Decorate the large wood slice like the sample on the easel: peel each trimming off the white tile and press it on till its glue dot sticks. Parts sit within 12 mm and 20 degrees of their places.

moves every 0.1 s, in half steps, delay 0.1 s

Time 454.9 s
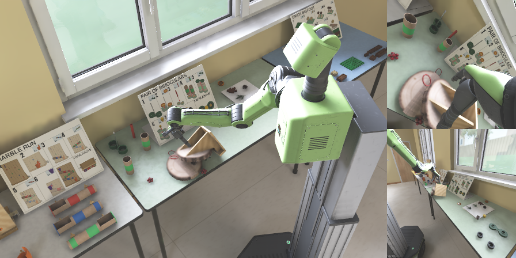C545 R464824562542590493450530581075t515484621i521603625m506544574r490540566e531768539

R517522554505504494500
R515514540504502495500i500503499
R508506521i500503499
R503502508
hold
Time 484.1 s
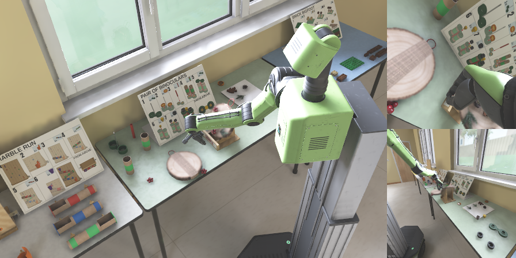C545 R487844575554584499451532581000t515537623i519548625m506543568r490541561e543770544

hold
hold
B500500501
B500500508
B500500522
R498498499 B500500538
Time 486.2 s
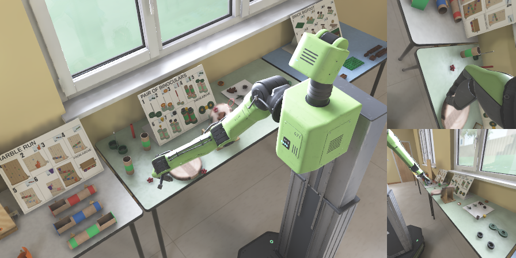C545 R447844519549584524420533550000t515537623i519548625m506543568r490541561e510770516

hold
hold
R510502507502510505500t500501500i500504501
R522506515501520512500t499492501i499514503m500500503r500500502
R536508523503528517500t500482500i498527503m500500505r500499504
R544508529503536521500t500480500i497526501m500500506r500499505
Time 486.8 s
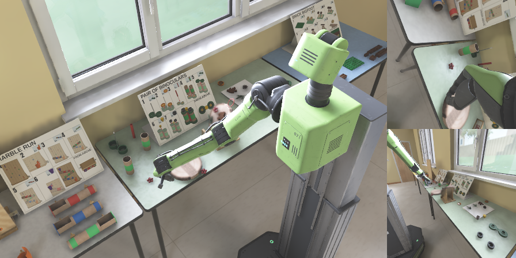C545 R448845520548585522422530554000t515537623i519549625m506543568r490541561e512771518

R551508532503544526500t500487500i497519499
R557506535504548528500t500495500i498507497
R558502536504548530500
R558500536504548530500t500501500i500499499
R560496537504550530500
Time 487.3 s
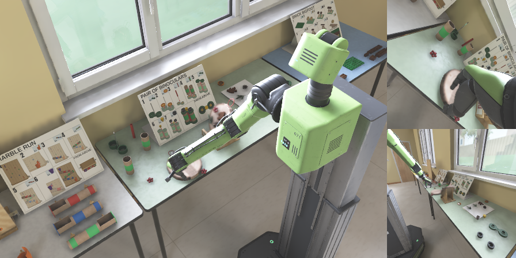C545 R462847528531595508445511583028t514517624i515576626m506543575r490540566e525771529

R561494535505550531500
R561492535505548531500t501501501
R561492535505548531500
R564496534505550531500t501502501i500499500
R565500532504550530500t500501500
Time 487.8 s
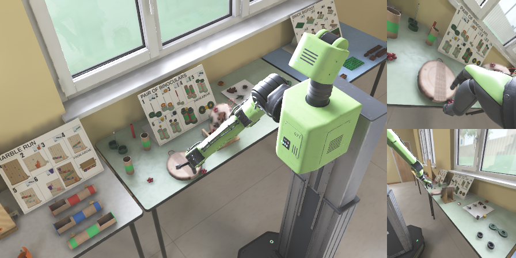C545 R475845537508600504480498598026t515518624i515575626m506543575r490540566e538766541

R560508528503544528500
R553514524501538522500
R543518517501530518500
R532516512500524513500
R517510506
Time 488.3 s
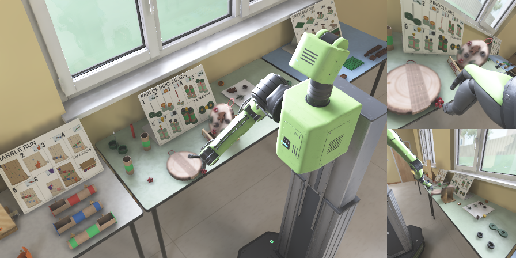C545 R490847545484598508523496597024t515519625i515574626m506543575r490540566e548763545

hold
R500502500500500500500
hold
R500502500
R495516502498502499500
R487532505
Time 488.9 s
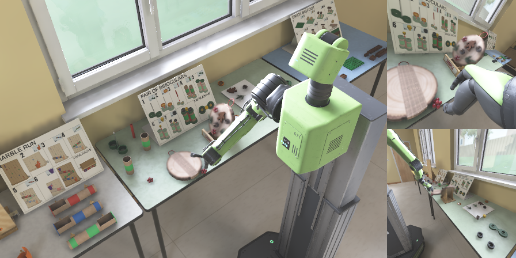C545 R492849546481598509529497596024t515519625i515574626m506543575r490540566e549764545

R484546506496504498500
R485554504495506496500
R490550502495506497500
R495542502496504498500
R499528502498504499500
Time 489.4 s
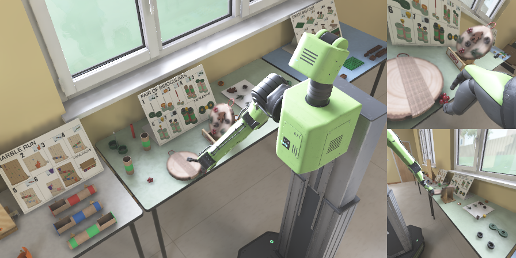C545 R489861547484598506533500594024t515519624i515574626m506543575r490540566e544769537

R500518500498502499500
R500508500
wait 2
R500502500
Rt500504500i500495500
Rt500505500
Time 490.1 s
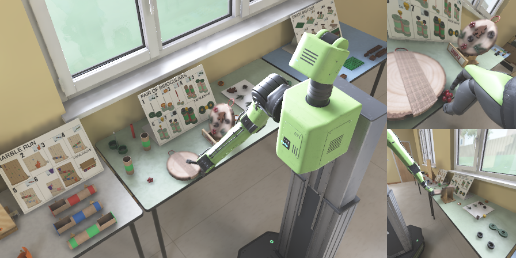C545 R489865547485599505534501594024t515519624i515574625m506543575r490540566e543771534

R500500500t500505500i500495500
Rt500505500i500494500
Rt500504500i500494500
Rt500504500i500494500
Rt500505500i500493500
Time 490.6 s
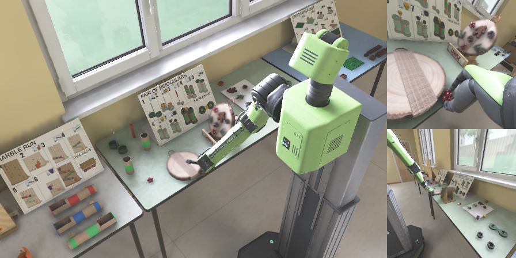C545 R489865547485599505534501594014t515526625i515568626m506543575r490540566e543771535

Rt500502500i500498500
Rt500504499i500494498m500500499r500500499
Rt500508498i501490497m500500497r500500497
Rt500509497
Rt501510497i502490497m500500497r500500497
Rm500500497r500500497
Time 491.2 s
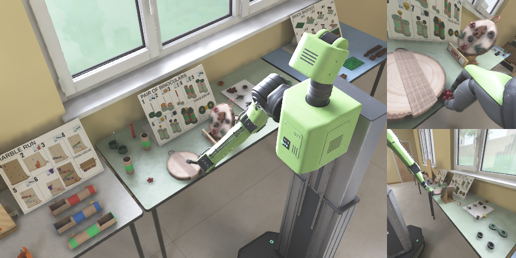C545 R489865547484599505534501594010t515529624i515564626m506543572r490540564e543771535

Rm500500497r500500497
Rt500509498m500500497r500500497
hold
Rm500500497r500501497
hold
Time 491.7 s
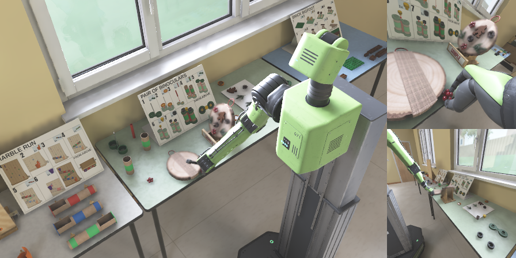C545 R489865547484599505534501594010t515529624i516564625m507544568r490540559e543771534

Rt501509498m500500497r500501498
hold
Rm500501497r500501499
hold
hold
R502500505t501512497i501489497r500501499
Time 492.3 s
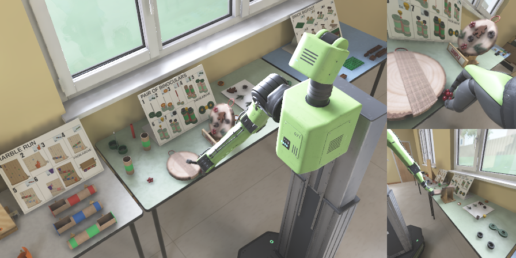C545 R489865547484599505534501594011t515528624i516563625m507545563r490542556e543771534

R504500511i501488497
R506498516502496501500
R507496519502494501500
R507494523502494501500t502513497
R506492525502492501500
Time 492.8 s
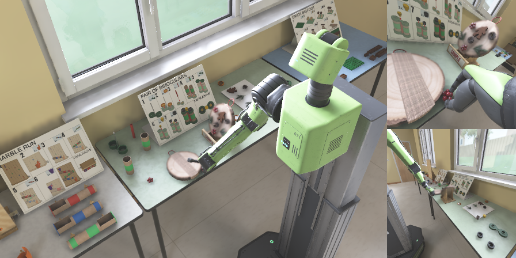C545 R490865550484599505532500595011t515529624i515563626m507545563r490543556e544770536

R505486527502490501500
R503478526504490502500
R494468522504488502500
R481462513504486502500
R466462502504486502500
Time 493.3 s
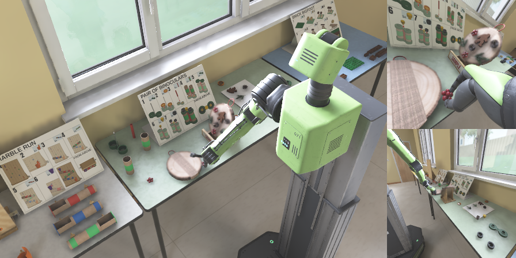C545 R491860557482598506524498597010t516529624i515564626m507545563r490543556e546765543

R452466495504488502500
R442474491503490499500
R440480492503490499500
R439488494500490500500
R437494497500490500500
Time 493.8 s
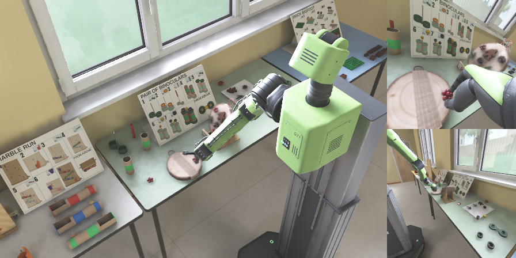C545 R478852556481598507513495599010t516529624i515564626m507545563r490543556e541763545

R435498498500492500500t500512497
R436502501499492497500
R436506501499492497500
R437506502498492499500
R444506503497492501500
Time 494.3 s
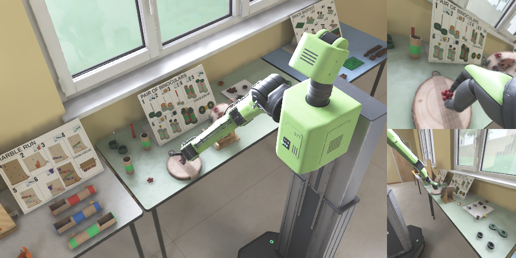C545 R461853555482598505505496600010t515529624i515564626m507545563r490543556e529766539

R453506502498492499500
R463504503498494499500
R473502501498496499500
R487500500
hold
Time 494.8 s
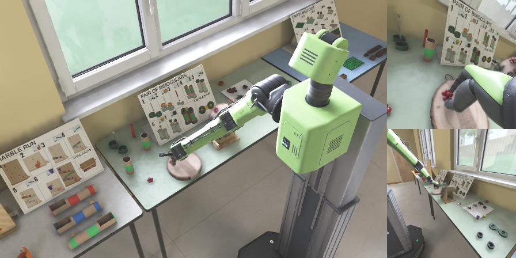C545 R450854556483599502499498600010t515529624i515564626m507545563r490543556e520766533

hold
hold
hold
R499510502498500499500
R498522504496500498500
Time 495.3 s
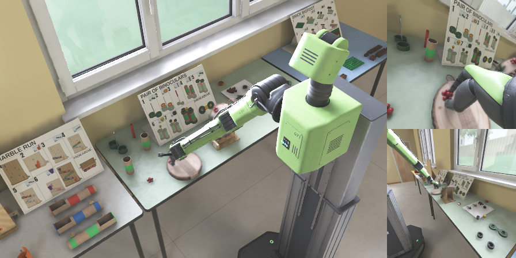C545 R449854556483599501499499600010t515529624i515564626m507545563r490543556e520766533

R497524501496500500500
R498520499496500500500
R500516500
R502512501498500499500
hold
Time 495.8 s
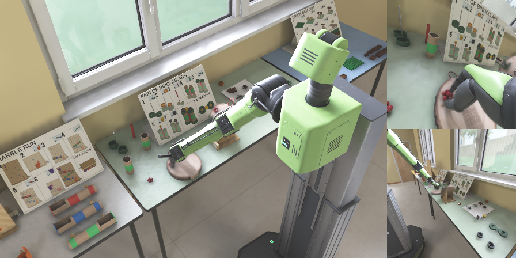C545 R449860556484599498499502600010t515529624i515564626m507545563r490543556e516767529

hold
hold
R501504498t501506499i501494499
R501502498t500501500i500501500
Rt500499500i500502500
R500500500t500497500i500503500
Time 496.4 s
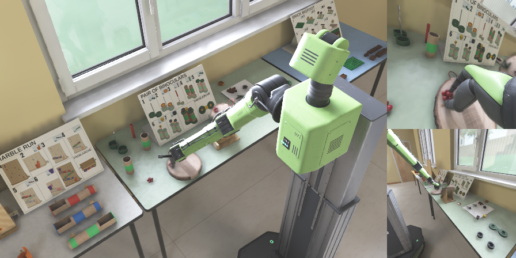C545 R449860556484599498499502600012t515528625i515565626m507545563r490543556e516767529

Ri500502500
R500500500500500500500
Rt500501500
Rt500501500
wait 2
Rt500507500i500495500m500499512r500497511
hold
Rt500501500i500494500
Rt501505498i501495498m499501502r500500502
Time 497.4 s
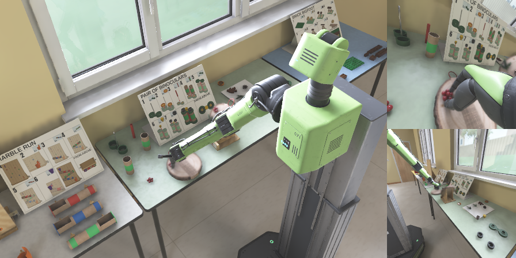C545 R449859556484599498499502600011t515528625i515565626m507543573r490540565e516767529

Rt501510497i501491497m500500498r500501498
R501500498t501515496i502488496m500500497r500500497
Rm500500497r500500497
Rm500500497r500500497
Rm500500497r500500497
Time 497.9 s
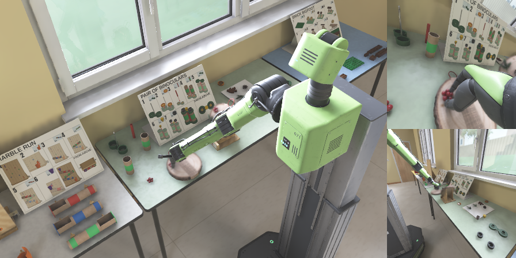C545 R449859556484599498499502600010t515529625i515564625m506544571r490540563e517768529

Rm500500497r500500497
hold
R500502500m500500497r500501497
hold
R500502500m500500497r500501498
R500504500
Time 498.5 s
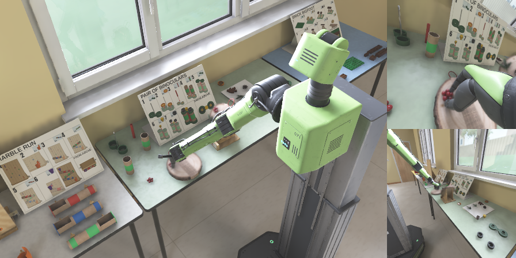C545 R449860556484599498499502600010t515529625i515564625m507544566r490541558e516767529

Rm500500497r500501498
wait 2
R500502500t501507498i501494498m500501500
Rt501500500i500499500m500500501r500500501
R500500500t500498500i500501500
Rt500497500i500503500
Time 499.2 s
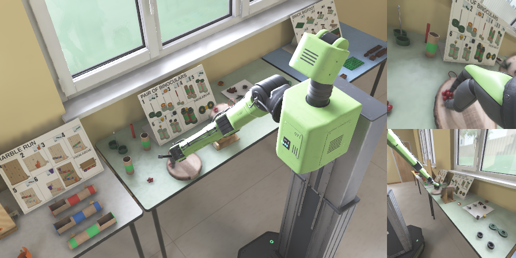C545 R449860556484599498499502600011t515528625i515564625m507544563r490542556e516768529

R500498500
hold
R500496500m500500502r500499502
Rt501501500m500500506r500499505
Rr500499505
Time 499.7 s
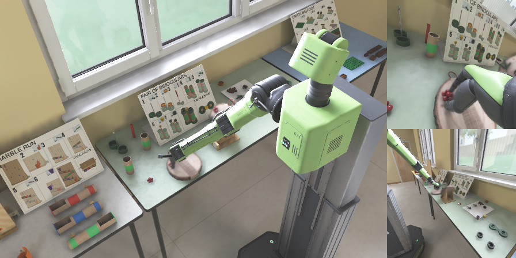C545 R449859556484599498499502600015t514526625i515567625m507544565r490542558e517767529

R500500500500500500500m500500504r500499506
Rm499501503
Rm499500502r500500503
Rm500500502
Rm500500502r500500501
Rt500506500i500495500m500500503
hold
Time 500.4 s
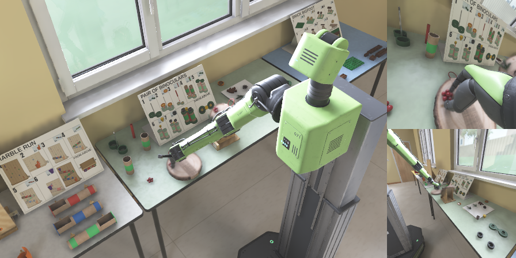C545 R449859556484599498499502600014t515526625i515567625m506544572r490541565e517767529

Rt500501500i500495500
Rt500504499i500496499
R500500500t501508498i501492498m500500498r500500499
Rt501512497i501490497m500500497r500500497
Rt501508498i501494498m500500497
Rt501506498i501496498m500500497r500500497
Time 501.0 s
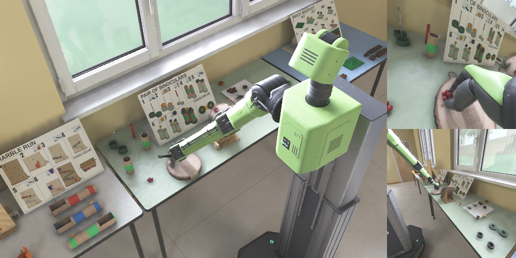C545 R449859556484599498499502600010t515530625i515564626m506544572r490540564e517767529

Rm500500497r500500497
Rt501505499m500500497
Rm500500497r500501498
R500500500
R500502500
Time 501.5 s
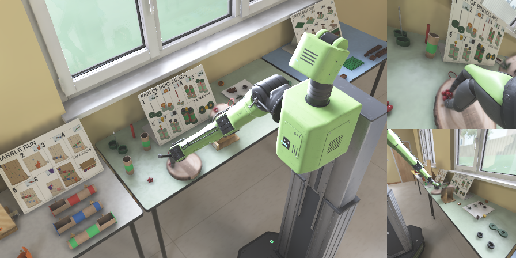C545 R449859556484599498499502600010t515529624i516565625m506544568r490541560e517767529

R500504500
hold
Rt500507498i500494499
Rt500508498i500493499m500500499r500501499
Rt500509498i501491499m500501498r500501498
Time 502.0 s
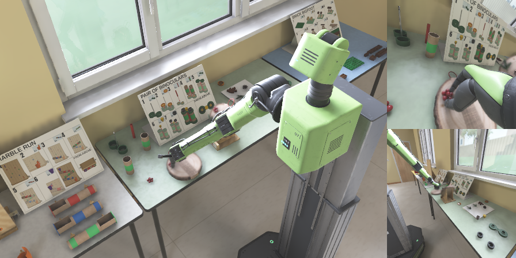C545 R448859556484599498499502600010t515530624i515565625m506544567r490541560e516767529

Rt501509498i502490498m500501497r500501498
Rt501510497i502489497r500501498
Rt501511497i502488496
Rm500500499r500500499
Ri501489497r500500499
hold
R503504499
hold
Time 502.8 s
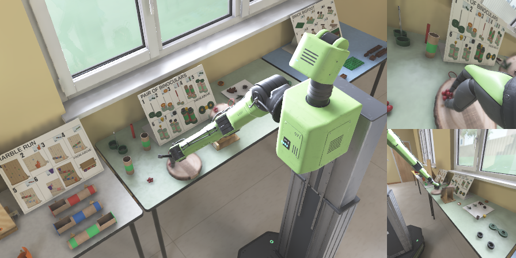C545 R448859556484599498499502600010t515530624i515564625m507545563r490543556e516767529

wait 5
R500500500
hold
hold
hold
R500500500
hold
hold
hold
R500502500t500508498i501492498
R503504499t500502500i500498500
Rt500499500i500501500
Rt500498500i500502500
R500502500t500496500i500503500
R500498500t500495500i500504500m500500501
R500496500t500492500i500509500m500499505r500498504
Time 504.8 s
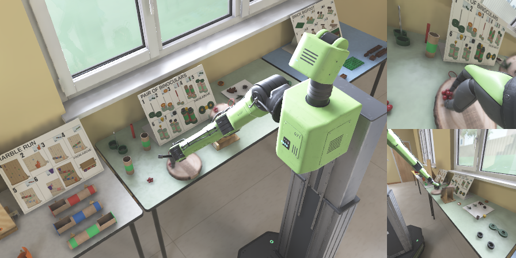C545 R449860556484599498499502600013t515527624i515566625m507545563r490543556e516768529

R500492500t500494500i500507500m500500506r500497506
R496482498503496497500i500503500m500500506r500497507
R492470498506492496500m500500506r500499506
R485454495510486493500
R476438491510478492500m500499503
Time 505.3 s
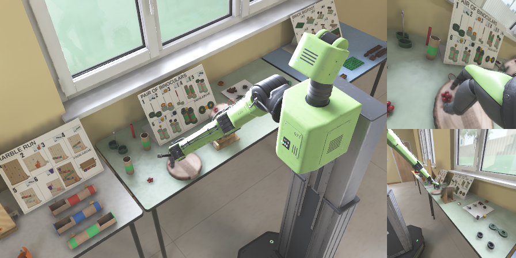C545 R448856556485599500496499600024t515520624i515574625m507544571r490540564e518767531

R460432477510468492500
R442432462508462493500r500500501
R430440452505458494500
R424448445503456495500
R429458448503460495500m500500501
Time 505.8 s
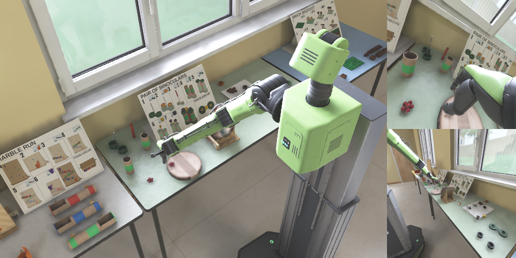C545 R436839549491600505467493594024t515520624i515574625m507543574r490540566e516763536

R440464454502466496500
R455472464501472498500
R469480472503480499500
R483488485500488500500
R494496495500496500500
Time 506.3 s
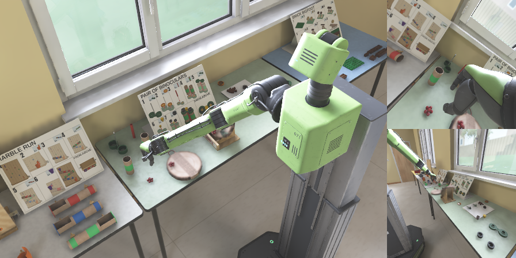C545 R422830538493600504441493581024t515520624i515574625m507543574r490540566e510762532

hold
hold
hold
R501510498e500510500
R501526498e500526500
R500542500e501540498
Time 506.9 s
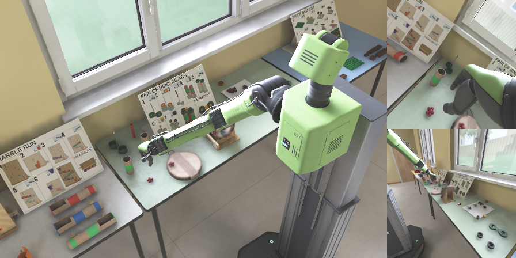C545 R421831537493600504440493579024t515520624i515574625m507543575r490540566e509762532

R500552500e499546497
R500554500e498548495
R500552500e499546497
R498546499e498546499
R501536498e501544503
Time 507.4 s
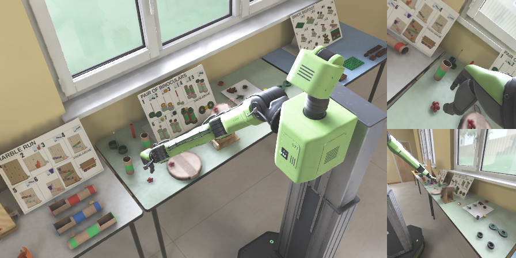C545 R421845538494600504440493579024t515520624i515574625m507543575r490540566e509774531

R501520498e502530505
R500506500
hold
hold
hold
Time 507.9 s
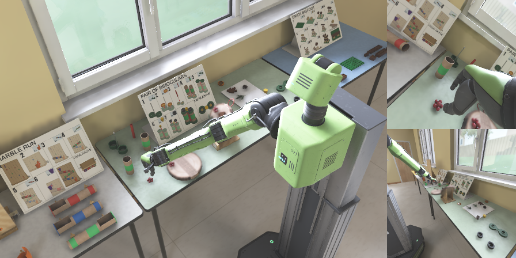C545 R421848537493600504440492579024t515520624i515574625m507543575r490540566e509781532

R500504500
R497518497498498499500
R494534495495496497500
R492548494495494497500
R493554497493494497500
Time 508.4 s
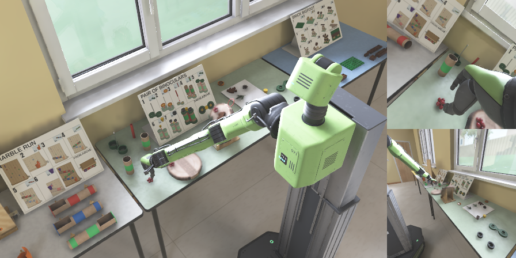C545 R420853537495600502438495578024t515520624i515574625m507543575r490540566e508781530

R496550498495494497500
R498540499494496499500
R498528499496496500500
R500518500
hold
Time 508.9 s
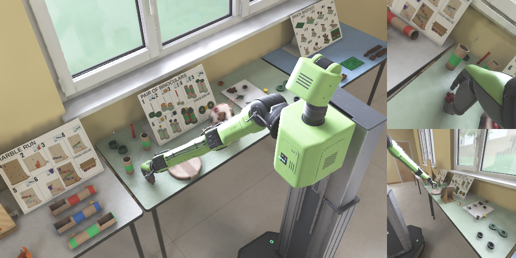C545 R419864536496600497435500576024t515520624i515574625m507543575r490540566e504783522

hold
hold
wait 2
R500500500t500505500i500495500
hold
Rt500505500i500495500
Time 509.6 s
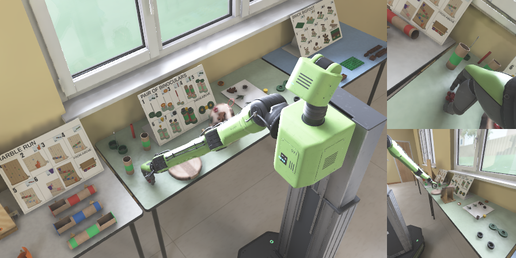C545 R419865536496600497435500576020t515522624i515571626m507543575r490540566e504783522

Rt500505500i500494500
Rt500504500
Rt500504500i500494500
Rt500505500
Rt500504499i500495499m500500499
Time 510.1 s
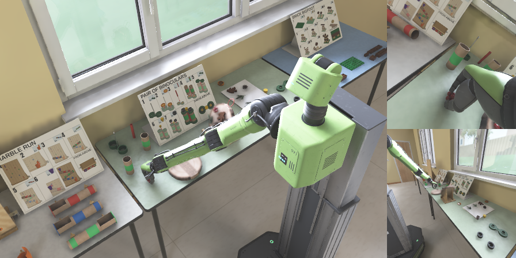C545 R419865536496600497435500576012t515528625i515565626m507543575r490540566e504783522

Rt500508498i501492497m500500497r500500498
Rt501511497i502488496r500500497
Rt501511497m500500497r500500497
Rt501512497i502488497m500500497r500500497
Rt501509498i501492498m500500497r500500497
Rt501505499i501495499m500500497r500500497
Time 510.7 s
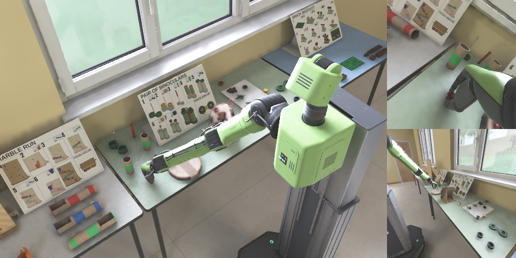C545 R419865536496600497435500576010t515529624i515563625m507543571r490540563e504783522

R500498500m500500497
R500496500502498501500r500501498
R500488500502496501500t500506499
R503478499504494502500
R507468499507490503500
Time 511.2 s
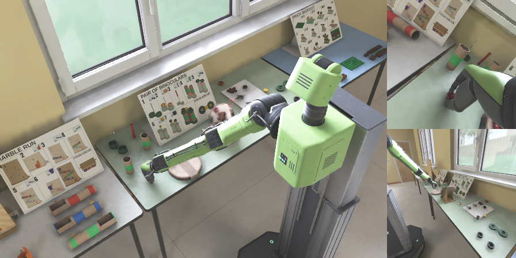C545 R419864536496600497434499575011t515528625i516564626m507544567r490541559e505783523

R519462502509486504500
R534458503510480507500
R551460504509472509500t501507498i501493498r500501500
R559466505507468508500t501508498i501492498m500501499
R559474505503466508500t501509497i501491497m500501498r500501499
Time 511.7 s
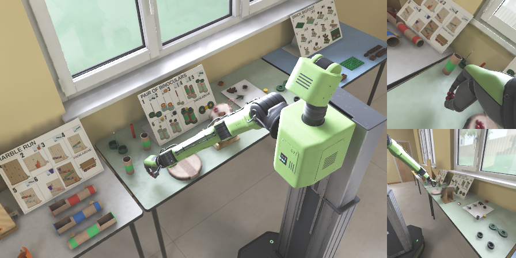C545 R426854537491599504423490563010t515529625i516564626m507544567r490541559e517781538

R553482505499464506500t501511497i501490497m500501498r500501498
R549488503497464503500t501512497i501489497m500501498
R547492504496466500500i502489497r500501498
R548494507495466497500t501510497i502490497m500500498
R548496507494466493500t501511497i502489497
